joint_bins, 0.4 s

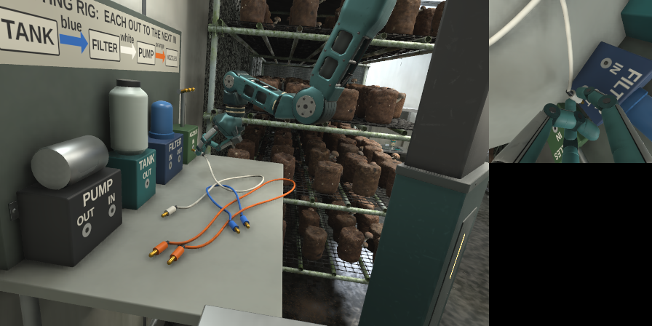R joints -8 13 92 -1 -107 -36, 514 111 83, 45 43 -79, 57 54 62, 22, tips 0 30 106, 17 10 156, -8 4 154. Torso joints 811. Base. Camera -246 669 333, 68 -67 -28, -68 -73 9

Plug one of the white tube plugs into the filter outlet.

131 134 119 129 131 131 13 128 128 128 128 128 128 128 128 128 128 128 128 128
